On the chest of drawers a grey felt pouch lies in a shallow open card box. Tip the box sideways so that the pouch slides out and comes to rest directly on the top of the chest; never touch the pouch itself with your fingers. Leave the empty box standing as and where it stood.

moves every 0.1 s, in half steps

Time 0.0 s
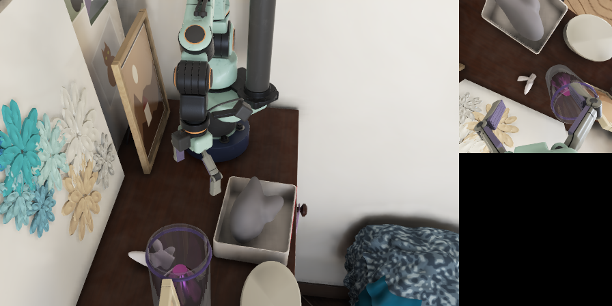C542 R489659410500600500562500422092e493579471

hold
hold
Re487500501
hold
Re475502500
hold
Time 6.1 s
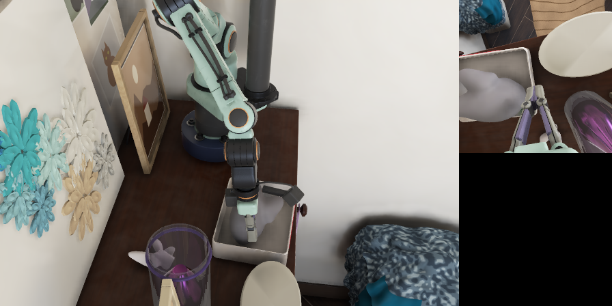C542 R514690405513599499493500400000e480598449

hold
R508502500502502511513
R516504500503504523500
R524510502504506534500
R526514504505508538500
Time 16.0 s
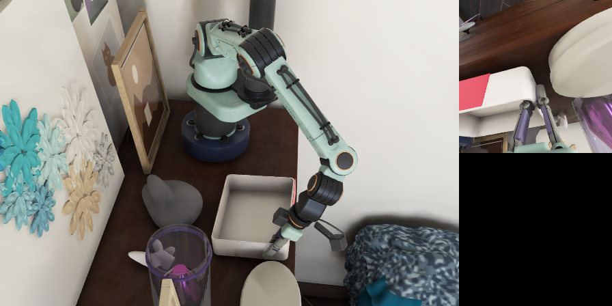C542 R524705407459591508482500402002e516616439

R504530499503502521500
R504524499503500515500
hold
hold
R500502500
hold
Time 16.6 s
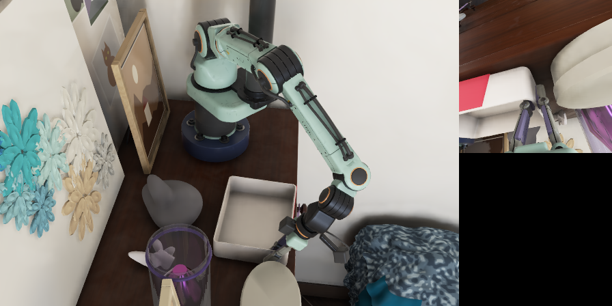C542 R525709406452587509482500402002e524623439

hold
R500502500500500500510
R500502500500500500508
hold
hold
R500492502
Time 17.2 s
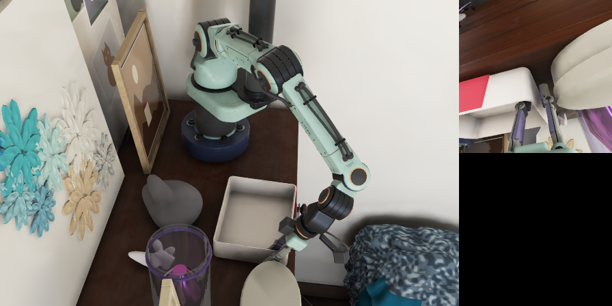C542 R525709406452587509482500402014e524623439

R500478502
R501456502
R502434500
R500416500
R498402500
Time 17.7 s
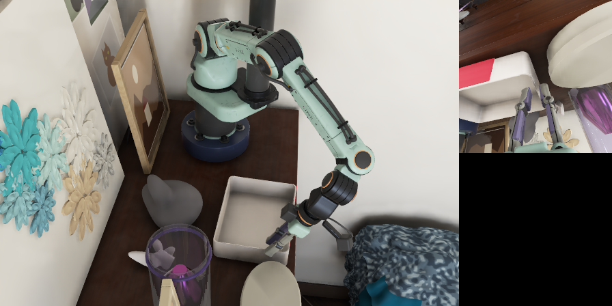C542 R525698407452587509482500402014e523616442

R496400501
R496404501e496454526
R493422503500502500540e495468519
R493446503500502500540e495478511
R493470503500500500540e496488507
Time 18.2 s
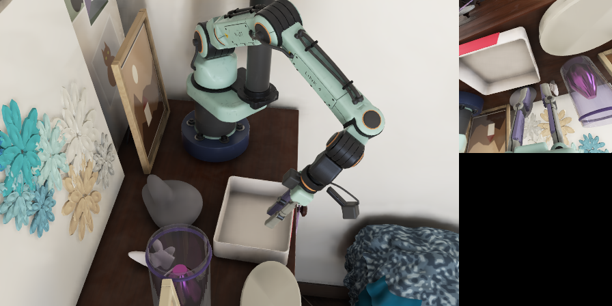C542 R524679407452587509482500402023e522606447

R496486501500500500540
R498496500500500500540
R498500500500500500537
hold
hold
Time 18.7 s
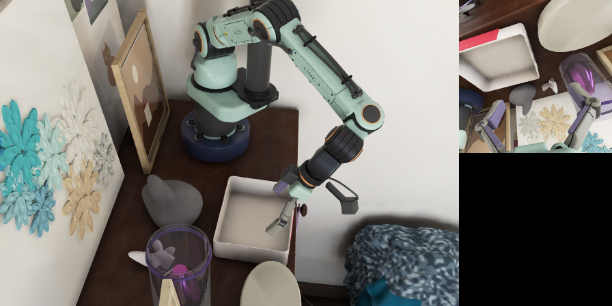C542 R523677407452587509482500402091e521605448

hold
hold
hold
hold
hold
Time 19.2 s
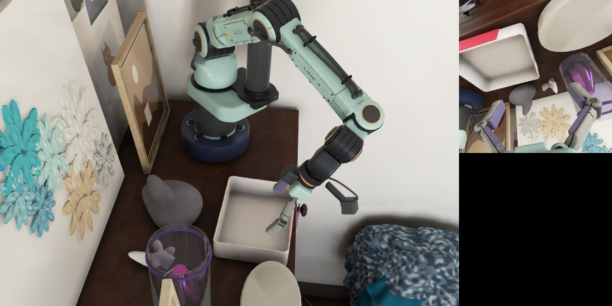C542 R523677407452587509482500402092e521605448

hold
hold
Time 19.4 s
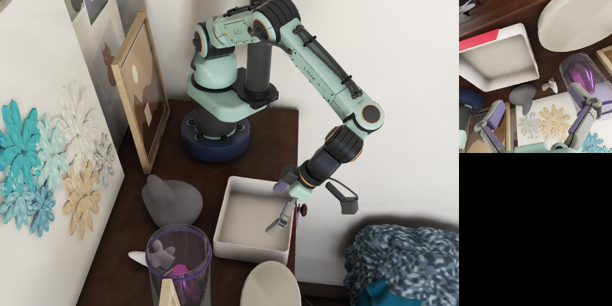C542 R523677407452587509482500402092e521605448

hold
hold
hold
hold
hold
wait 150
done
